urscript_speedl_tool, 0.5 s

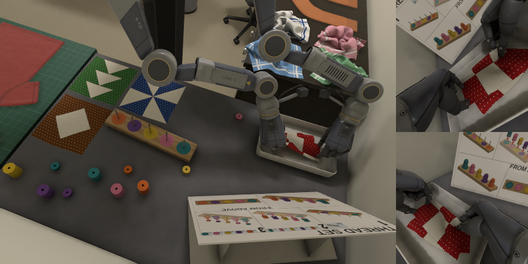R 348 711 370, 46 88 10, 1 10 -99, 0, tips 13 43 125, 20 53 126, 6 45 62, -11 44 55, -22 42 51. L 491 720 357, 0 100 1, 36 -1 93, 17, tips 15 -25 124, 15 -69 125, 6 -43 74, -10 -40 66, -21 -39 59. Base. Camera 740, 8 87 49, 100 -9 0

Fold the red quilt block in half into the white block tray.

speedl(in_tool([0.000, 0.000, 0.000, 0.00, 0.00, 0.00]), a=5) # right
rq_move(255) # right
set_thumb([0.000, 0.000, 0.000]) # right
set_index([0.000, 0.000, 0.000]) # right
set_middle([0.000, 0.000, 0.000]) # right
set_ring([0.000, 0.000, 0.000]) # right
set_little([0.000, 0.000, 0.000]) # right
speedl(in_tool([0.000, 0.000, 0.007, 0.00, 0.00, 0.00]), a=5) # left
rq_move(200) # left
set_thumb([0.001, -0.004, 0.000]) # left
set_index([0.001, 0.001, 0.000]) # left
set_middle([0.000, 0.000, 0.000]) # left
set_ring([0.000, 0.000, 0.000]) # left
set_little([0.000, 0.000, 0.000]) # left
set_base([0.000, 0.000, 0.000])
